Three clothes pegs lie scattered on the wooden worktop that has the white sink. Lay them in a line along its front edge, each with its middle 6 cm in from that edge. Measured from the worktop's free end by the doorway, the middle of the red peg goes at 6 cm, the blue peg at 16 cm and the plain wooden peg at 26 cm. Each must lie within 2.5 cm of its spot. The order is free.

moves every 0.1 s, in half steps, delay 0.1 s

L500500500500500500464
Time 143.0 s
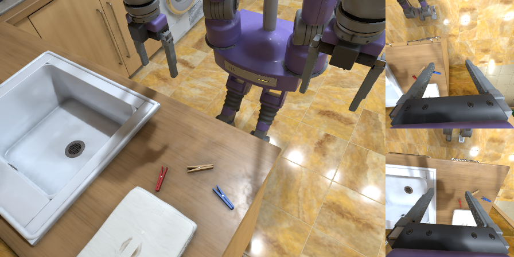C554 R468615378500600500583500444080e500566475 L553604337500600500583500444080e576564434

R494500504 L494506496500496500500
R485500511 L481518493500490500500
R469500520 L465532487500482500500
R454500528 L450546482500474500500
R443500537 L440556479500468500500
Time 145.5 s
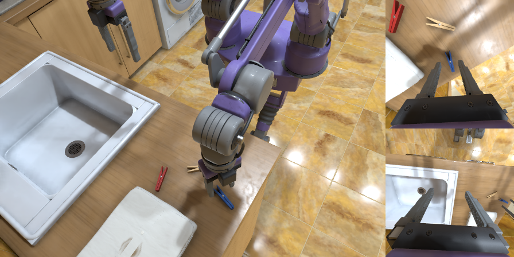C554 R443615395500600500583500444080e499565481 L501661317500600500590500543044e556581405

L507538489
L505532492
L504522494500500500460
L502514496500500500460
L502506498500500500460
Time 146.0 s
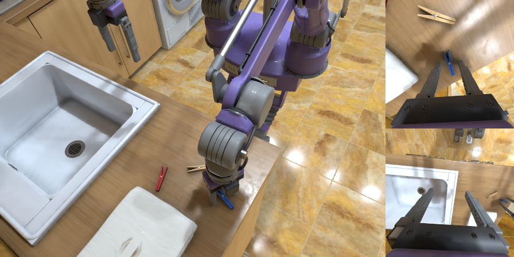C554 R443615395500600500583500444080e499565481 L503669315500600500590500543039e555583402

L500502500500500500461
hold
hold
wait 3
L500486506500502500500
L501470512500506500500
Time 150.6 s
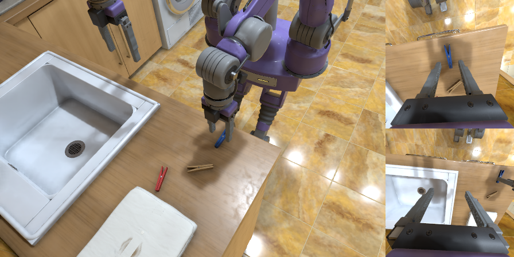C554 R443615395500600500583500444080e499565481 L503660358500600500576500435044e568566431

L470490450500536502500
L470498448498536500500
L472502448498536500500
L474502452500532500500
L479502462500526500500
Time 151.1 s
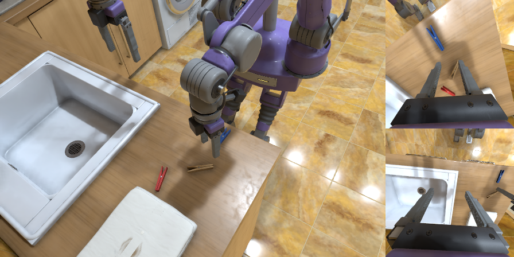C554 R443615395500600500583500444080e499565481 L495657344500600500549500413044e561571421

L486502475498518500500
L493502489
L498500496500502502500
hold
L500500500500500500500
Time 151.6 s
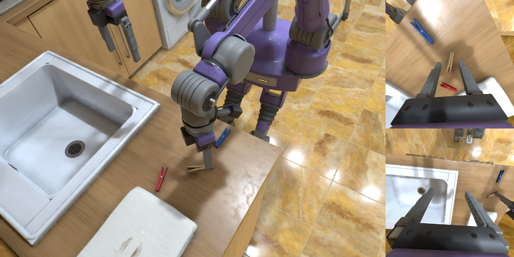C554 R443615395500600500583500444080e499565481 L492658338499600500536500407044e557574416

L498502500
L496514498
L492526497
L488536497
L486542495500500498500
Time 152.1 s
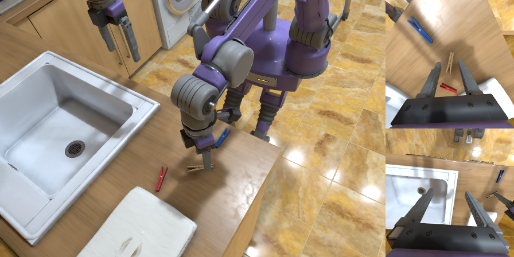C554 R443615395500600500583500444080e499565481 L491661338500600500536500407044e556575415

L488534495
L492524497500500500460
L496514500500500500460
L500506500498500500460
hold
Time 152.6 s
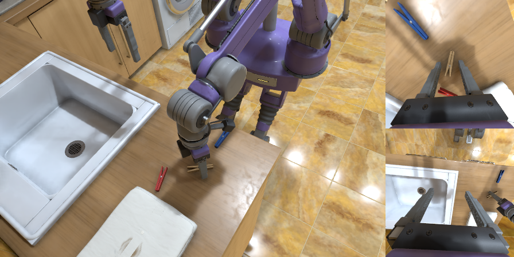C554 R443615395500600500583500444080e499565481 L488669337501600500536500407038e553577413

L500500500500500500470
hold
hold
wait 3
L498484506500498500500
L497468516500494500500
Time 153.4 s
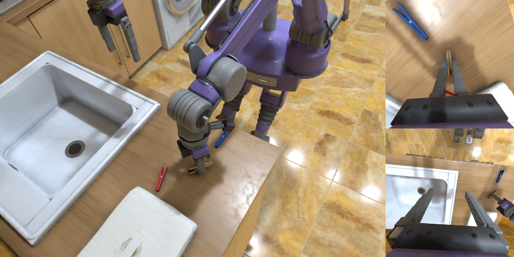C554 R443615395500600500583500444080e499565481 L488668337500600500536499407013e554577413

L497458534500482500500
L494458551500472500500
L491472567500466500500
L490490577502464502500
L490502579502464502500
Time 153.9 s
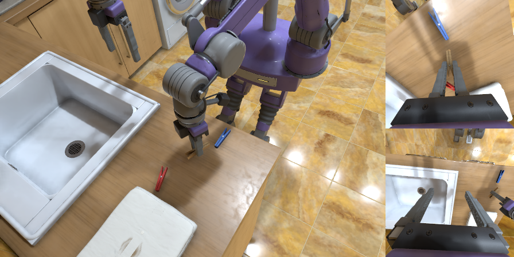C554 R443615395500600500583500444080e499565481 L486659350500600499556499417014e559571422

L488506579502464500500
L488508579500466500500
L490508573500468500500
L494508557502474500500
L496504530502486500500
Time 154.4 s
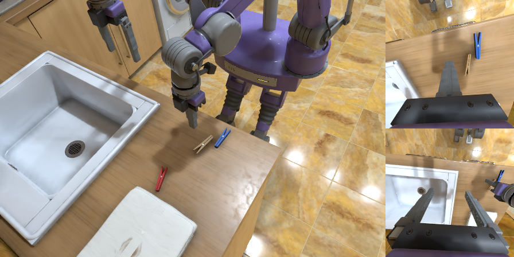C554 R443615395500600500583500444080e499565481 L484661371500600499579500439000e563567430

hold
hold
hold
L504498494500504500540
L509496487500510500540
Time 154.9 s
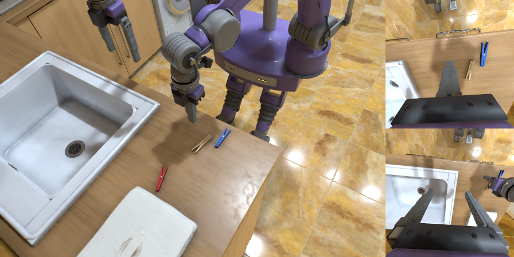C554 R443615395500600500583500444080e499565481 L484661373500600500581500442000e564567431

L516494477500520500540
L520492468500526500540
L523490464500530500500
L525490462500530500500
L523490464500530500500
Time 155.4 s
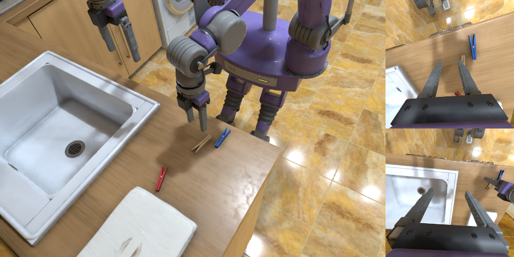C554 R443615395500600500583500444080e499565481 L489659365500600500567500426045e564567429

L521492466500528500500
L516492475498522500500
L511494483498514500500
L505498492
L502500496500502500500
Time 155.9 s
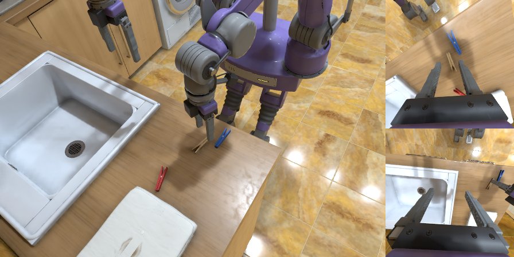C554 R443615395500600500583500444080e499565481 L493657358500600500551500414045e565567428

hold
hold
L496514498
L492530497
L488540495
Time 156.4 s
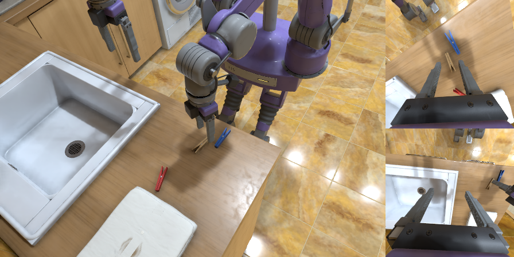C554 R443615395500600500583500444080e499565481 L493659358500600500550500413045e564568427

L487542493
L490534495
L494524496502498498460
L498514498500500498460
L498506498500500500460
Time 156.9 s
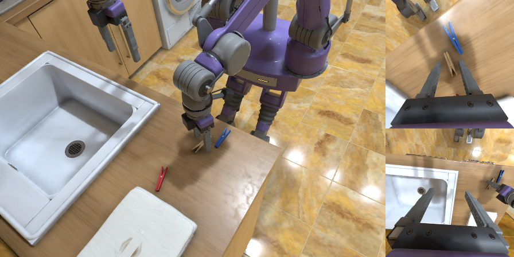C554 R443615395500600500583500444080e499565481 L490668356501600500551500414045e560570423

L500500500500500500461
hold
hold
hold
hold
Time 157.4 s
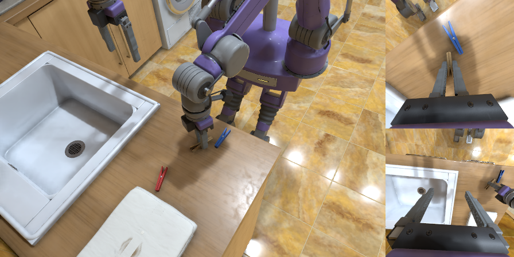C554 R443615395500600500583500444080e499565481 L490668356501600500551500414013e560570423

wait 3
L498486504500498500500
L495472510500494500500
L492466521500484502500
L488466531500474502500
L485474541500468500500
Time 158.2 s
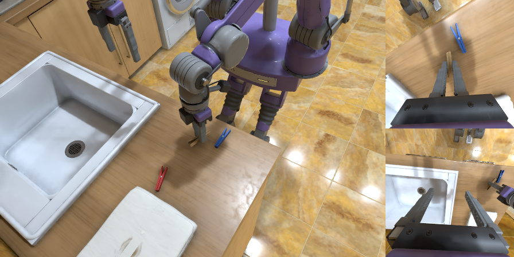C554 R443615395500600500583500444080e499565481 L488662361500600500560500420013e562568427

L482486548500466500500
L482498550500466500500
L484506547502468502500
L487508535502476502500
L490506523500484500500
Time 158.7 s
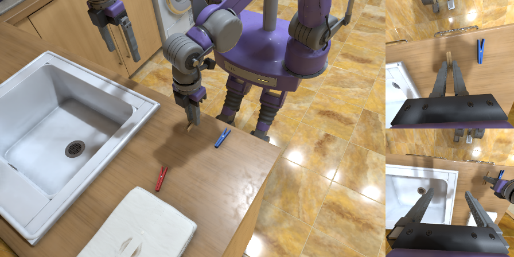C554 R443615395500600500583500444080e499565481 L484661373499600500581501441013e564566431

L495504512
hold
hold
hold
L500516498
L500532498
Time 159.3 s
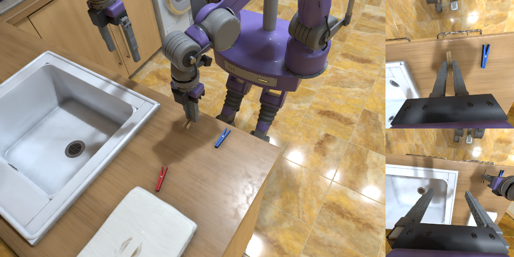C554 R443615395500600500583500444080e499565481 L483663374500600500583500444013e564567431

L500534498500498500500
L500526500500498500531
L500514500
L500504500
hold
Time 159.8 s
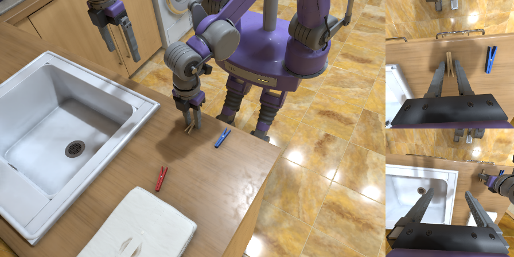C554 R443615395500600500583500444080e499565481 L483668374500600500583500444040e562567429

hold
hold
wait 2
L500482500
L498464494500498500500
L486450473500492498500
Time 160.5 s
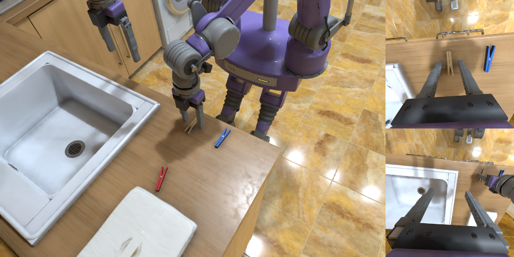C554 R443615395500600500583500444080e499565481 L483665374500600500583500445044e563567430

L474446450500484498500
L462464429500480500500
L455486413500478500500
L453498407500478500500
L453502407500480500500
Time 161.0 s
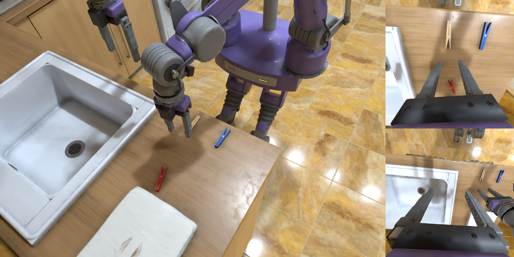C554 R443615395500600500583500444080e499565481 L473657354501600501592500461044e551575419

L455504411498480500500
L457504417498482500500
L467504434500486502500
L478502456500490502500
L490500479498494500500
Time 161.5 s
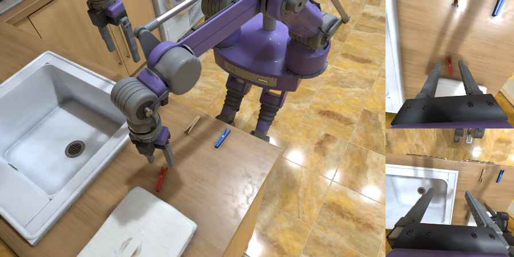C554 R443615395500600500583500444080e499565481 L463657335501600501597500475044e538592405

hold
L498500502
hold
L500502498
L498514494
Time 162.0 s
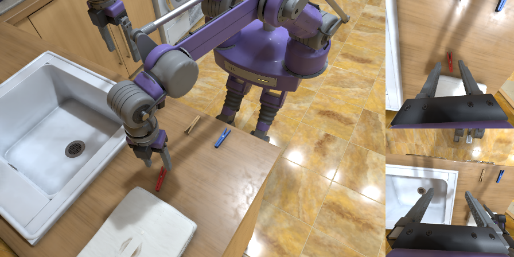C554 R443615395500600500583500444080e499565481 L462658334501600500597499476044e538593405

L497528490500500502500
L497538486
L497540486
L495534488
L497524492500500500460
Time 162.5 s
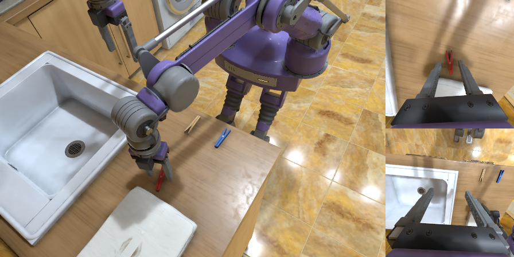C554 R443615395500600500583500444080e499565481 L461667331500600500597500476044e536596402

L500514496500500500460
L500506500498500500460
hold
L498500500500500500470
hold
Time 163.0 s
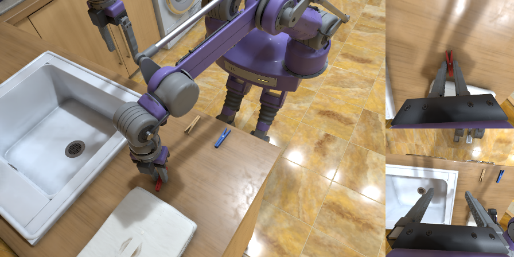C554 R443615395500600500583500444080e499565481 L461669330500600500597500476013e536597402

L500500500
hold
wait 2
L508482501500502500500
L520462504500504500500
L549452512500508500500
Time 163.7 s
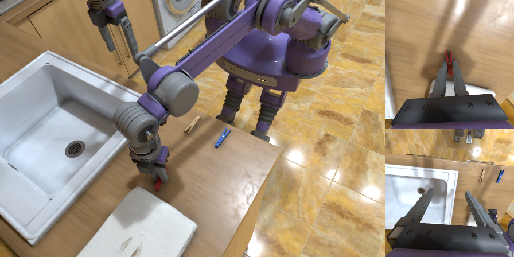C554 R443615395500600500583500444080e499565481 L462666330500600500597500475013e538594403

L576456520500512500500
L596474525500516500500
L604492528502518500500
L608504528502516498500
L608506528500516498500
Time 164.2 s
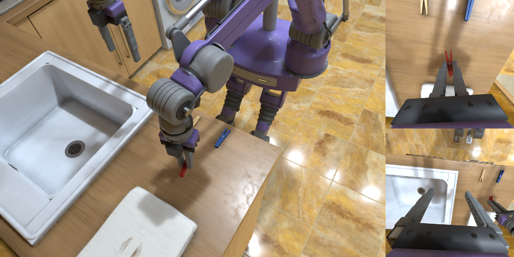C554 R443615395500600500583500444080e499565481 L485659336499600500593501462013e555576415

L606508528500516498500
L606508528502516498500
L606506528502516500500
L600506526500516500500
L578506520500512498500
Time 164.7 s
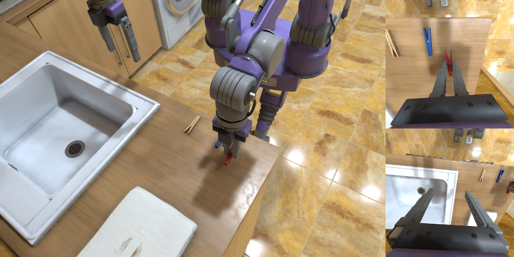C554 R443615395500600500583500444080e499565481 L515661344499600500586501448013e570566428

L553504514500508498500
L527502506
hold
L500500500
hold
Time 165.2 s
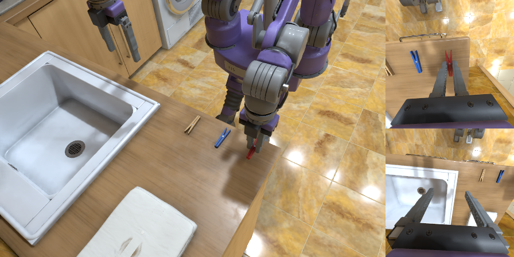C554 R443615395500600500583500444080e499565481 L525662346500600500583500444013e573565431

L500502500
L500516500
L500530500500502500500
L500532500
L500526500500500500531
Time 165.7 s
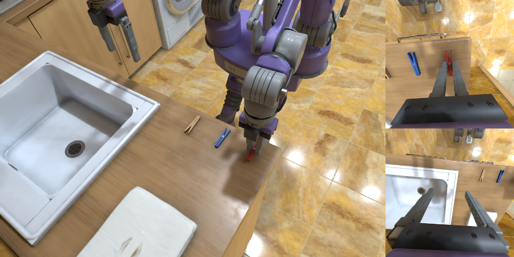C554 R443615395500600500583500444080e499565481 L525667346500600500582500443013e572565430

L500514500
hold
hold
hold
hold
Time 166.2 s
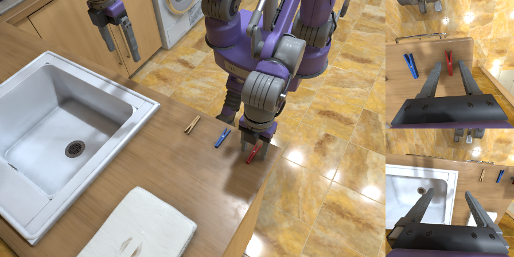C554 R443615395500600500583500444080e499565481 L525668346500600500583500444044e571565429

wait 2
L500484500
L500466500
L502442506
L507424511
L514414519
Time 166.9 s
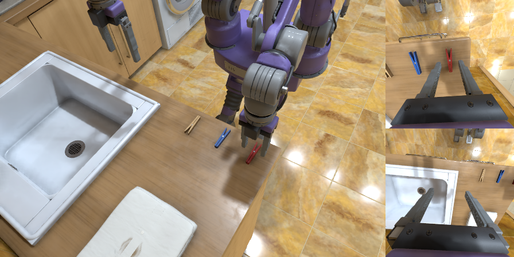C554 R443615395500600500583500444080e499565481 L525661347500600500583500444044e573564432

L518414527
L521418532
L523426534
L518444527
L514464519
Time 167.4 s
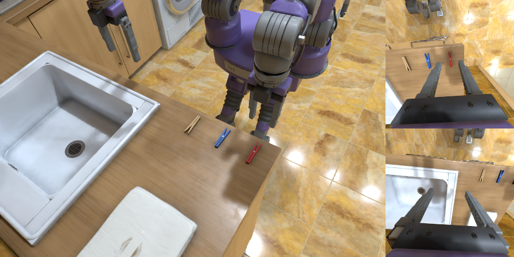C554 R443615395500600500583500444080e499565481 L530637355500600500583500444044e581562446

L507482510
hold
hold
hold
hold
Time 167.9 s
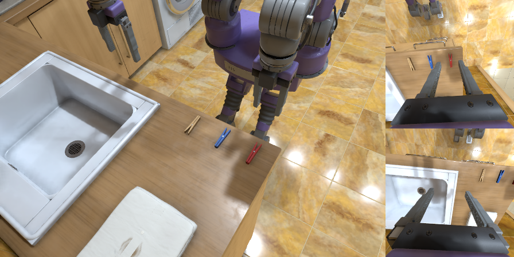C554 R443615395500600500583500444080e499565481 L532633356500600500583500444044e581561448

hold
hold
hold
hold
hold
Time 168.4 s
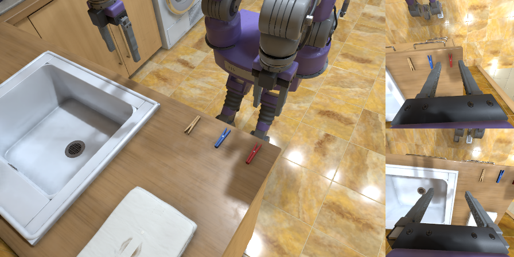C554 R443615395500600500583500444080e499565481 L532633356500600500583500444044e581561448

done
